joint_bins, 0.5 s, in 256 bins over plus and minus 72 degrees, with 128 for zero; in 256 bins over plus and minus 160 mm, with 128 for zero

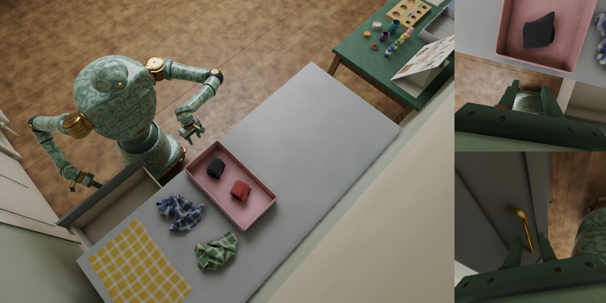R joints -56 25 26 117 -86 36 -169, 210 -377 667, 66 34 -67, -70 -2 -71, 32. L joints 101 40 -77 118 125 -122 119, 484 147 956, 20 0 -98, 0 -100 0, 45. Torso joints 226. Base. Camera 1086 -214 2322, -29 29 -91, 71 71 0

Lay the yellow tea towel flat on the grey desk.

115 112 132 148 87 109 167 86 129 128 128 128 129 128 128 105 127 128 128 128
